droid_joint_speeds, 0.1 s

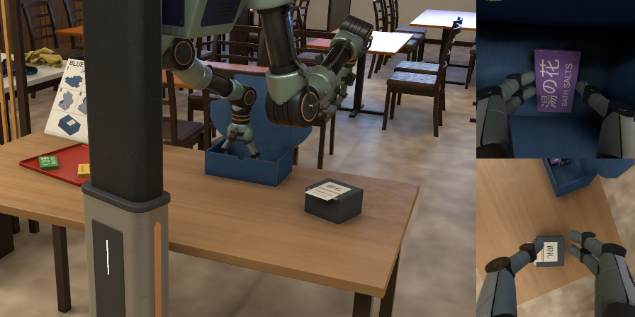R joints 7 7 114 30 -112 15, 447 -184 287, 9 35 -93, 100 -4 8, 33, tips 0 -26 146, 12 25 147, -12 25 147. L joints 27 -8 38 -8 -65 -67, 514 157 20, 0 0 -100, -27 96 1, 57, tips 0 38 145, 12 -36 147, -12 -36 146. Torso joints 935. Base. Camera -994 -1011 715, 74 58 -33, 62 -78 3

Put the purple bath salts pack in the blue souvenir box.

[0.00, 0.01, 0.00, 0.01, 0.00, 0.00, 0.73, 0.000, 0.000, 0.000, 0.000, 0.000, 0.000, 0.000, 0.000, 0.000, 0.00, 0.00, 0.00, 0.00, 0.00, 0.00, 0.46, 0.000, 0.047, 0.000, 0.000, -0.052, 0.000, 0.000, -0.048, 0.000, 0.000, 0.000, 0.000, 0.00]
